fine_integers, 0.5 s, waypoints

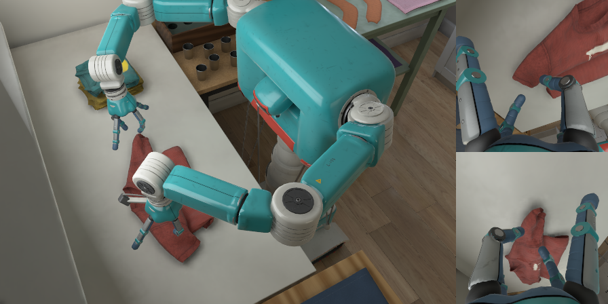R 485 -196 866, -8 19 -98, -61 77 20, 36, tips 0 -25 123, 90 0 114, 0 25 123, -91 0 113. L 532 162 895, -3 1 -100, 19 -98 -1, 37, tips 0 25 123, 97 0 108, 0 -25 123, -92 0 112. Base. Camera 662 646 1799, -32 -52 -79, -86 51 1
48477,-19584,86572,10123,-29393,-3294,3626,0,-2510,12334,8987,0,11391,0,2456,12298,-9078,0,11321,53220,16208,89451,-31154,-2995,527,3684,0,2512,12303,9653,0,10830,0,-2512,12273,-9202,0,11219,0,0,0

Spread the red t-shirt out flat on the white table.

49441,-18034,85793,12520,-28226,-2637,3647,0,-2506,12338,9353,0,11048,0,2465,12323,-9365,0,11052,54178,14250,88178,-27767,-14063,1154,3693,0,2535,12303,9644,0,10838,0,-2579,12253,-9595,0,10827,0,-5,8
